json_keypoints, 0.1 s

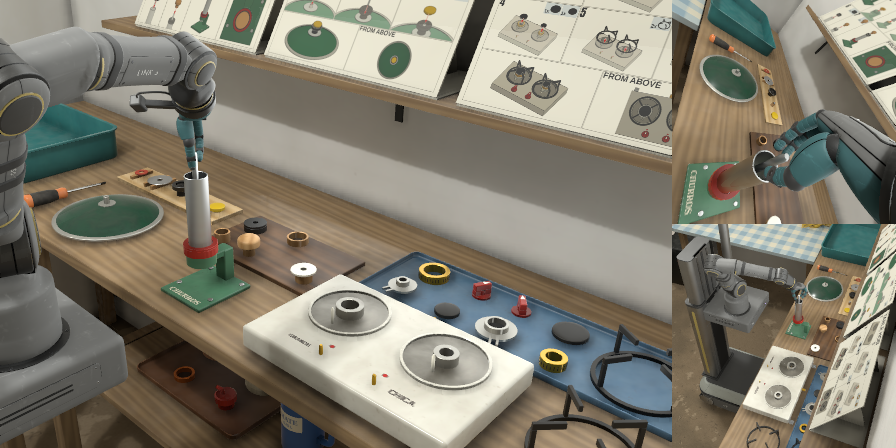R 408 38 1074, 1 1 -100, 65 76 1, 23, tips 13 22 104, 18 57 106, 3 58 106. Base. Camera -252 -895 1499, 66 61 -43, 69 -73 2
{"arm": {"points": [407.0, 36.5, 1194.1, 393.5, 21.8, 1073.8, 421.7, 54.4, 1074.4], "thumb": [12.7, 21.6, 104.2], "index": [18.1, 57.1, 105.5], "middle": [3.2, 57.6, 105.5]}, "base": [0.0, 0.0, 0.000]}

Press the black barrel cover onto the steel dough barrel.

{"arm": {"points": [407.0, 36.3, 1199.0, 393.7, 21.7, 1078.7, 421.7, 54.1, 1079.3], "thumb": [12.8, 21.8, 104.2], "middle": [3.2, 57.5, 105.5]}}
